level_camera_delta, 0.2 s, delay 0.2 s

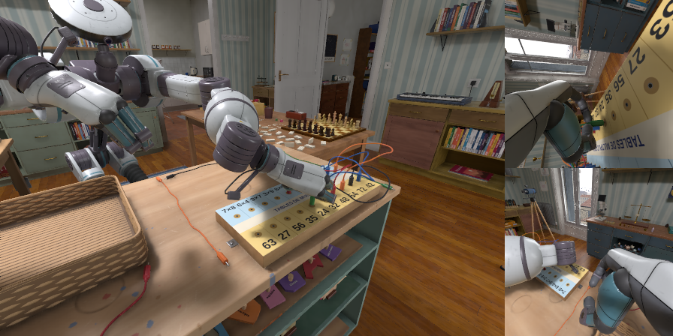R -226 144 423, 28 88 39, 82 0 -58, 11, tips 24 36 133, 26 81 135, 9 54 93. L 159 302 512, 47 63 62, -83 8 55, 0, tips 24 -45 133, 32 -69 135, 9 -53 89. Camera 372, -1 41 91, 100 2 0

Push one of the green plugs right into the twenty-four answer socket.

R500500500500500500501t500500500i500500500m500500500 L500504499500500500500t502485492i499513494m500500493
